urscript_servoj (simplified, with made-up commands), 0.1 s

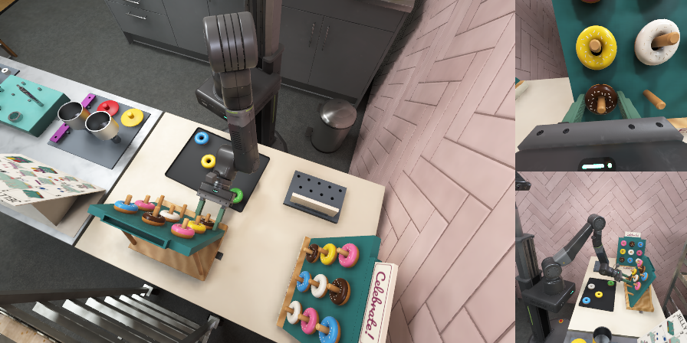R joints -47 55 102 39 -51 -16, 558 306 96, 91 26 -34, 27 -96 0, 57. Torso joints 531. Base. Camera 597 552 888, -32 -26 -91, -60 80 -1
servoj([-0.8285, 0.9583, 1.7749, 0.6877, -0.8921, -0.2725])
rq_move(122)
set_torso([0.531])
set_base([0.000, 0.000, 0.0000])

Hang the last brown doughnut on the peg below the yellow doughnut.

servoj([-0.8292, 0.9585, 1.7743, 0.6891, -0.8916, -0.2735])
rq_move(95)
set_base([0.000, 0.000, -0.0001])
